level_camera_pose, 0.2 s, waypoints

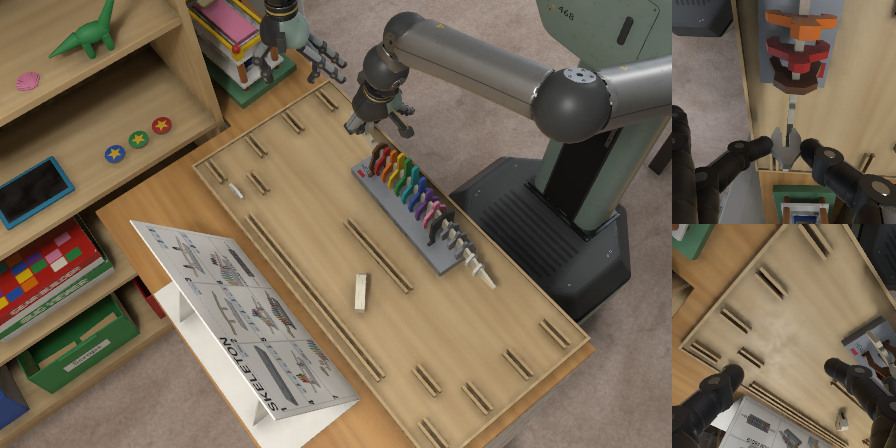R -145 1055 894, -1 98 -18, 100 0 -3, 66, tips 0 -42 145, 23 102 129, 0 41 147, -23 103 129. L 10 1106 814, -12 96 24, -83 4 -56, 20, tips 0 22 145, 23 -84 143, 0 -16 146, -23 -85 142. Base. Camera 1258, -5 88 47, 100 5 0
R464764474499598482600500497066t500500500i500500500m500500500r500500500 L502777454488596524417504444020t500500500i500500500m500500500r500500500 B500500500

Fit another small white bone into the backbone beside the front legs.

R464764474499598482600500497065i500501500 L502777453488596524417504444006t500487495i500496497m500518492r500496497
